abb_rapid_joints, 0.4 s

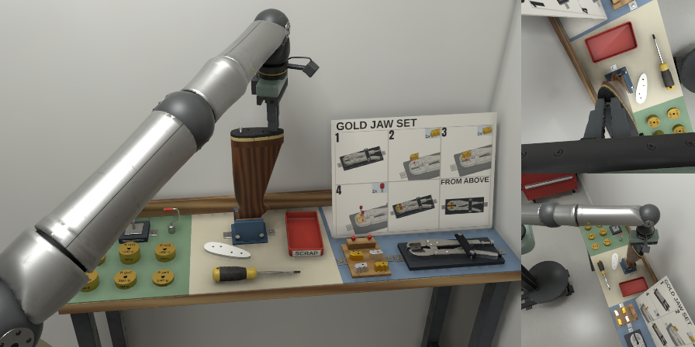R joints 45 67 49 26 -44 92 -96, 636 -416 311, 5 -3 -100, -94 33 -6, 8. Torso joints 576. Camera -435 -286 821, 86 -8 -51, -10 -100 -1
MoveAbsJ [44.9,66.6,49.0,26.1,-44.3,92.0,-96.1], vmax, fine, tool0;
g_MoveTo 7.5;
Set_torso [575.7];

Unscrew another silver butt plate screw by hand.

MoveAbsJ [45.2,66.9,51.1,26.3,-46.8,92.4,-148.3], vmax, fine, tool0;
g_MoveTo 17.5;
